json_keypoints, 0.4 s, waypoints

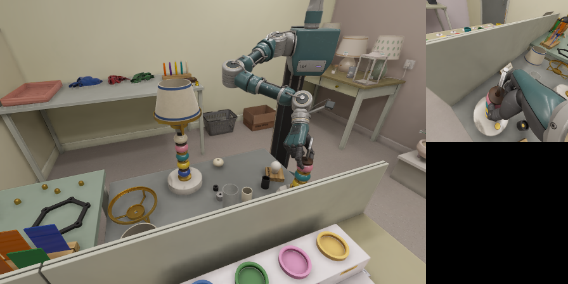R 639 -105 212, 29 36 -89, 77 -64 -1, 29, tips 18 19 118, 15 82 121, 6 44 66, -10 42 57, -22 41 51. Base. Camera 1259 -374 659, -85 -9 -52, -9 100 -1
{"arm": {"points": [604.1, -148.7, 318.4, 620.1, -89.5, 212.3, 657.8, -121.2, 211.8], "thumb": [18.3, 18.6, 117.5], "index": [14.5, 81.7, 121.0], "middle": [6.3, 44.1, 66.0], "ring": [-10.3, 42.4, 57.1], "little": [-22.1, 41.3, 51.3]}, "base": [0.0, 0.0, 0.000]}

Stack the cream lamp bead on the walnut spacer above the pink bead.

{"arm": {"points": [604.3, -146.9, 317.2, 604.6, -75.5, 210.4, 675.1, -134.1, 210.8], "thumb": [16.0, -12.2, 123.3], "index": [15.0, 105.2, 123.5], "middle": [6.3, 43.5, 73.7], "ring": [-10.3, 40.1, 65.7], "little": [-21.0, 39.0, 59.1]}, "base": [0.1, 0.0, 0.001]}
